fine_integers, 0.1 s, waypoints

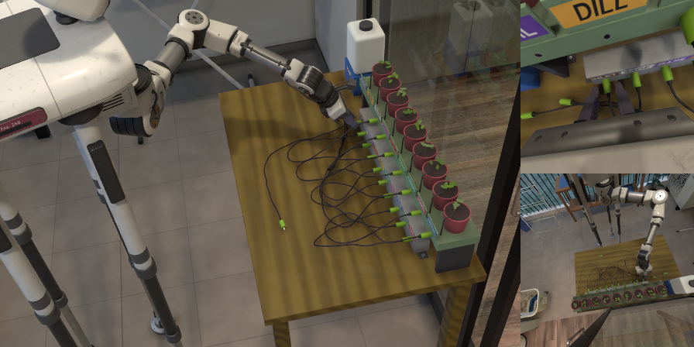R 862 -38 43, 54 -19 -82, -32 -95 0, 28. Base. Camera 37 -1233 1335, 27 64 -72, 88 -47 -10
86217,-3848,4305,28653,-4736,8985,2850,0,0,0

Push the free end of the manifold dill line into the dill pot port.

84696,-2457,8805,29463,-2065,9259,2850,56,1,0
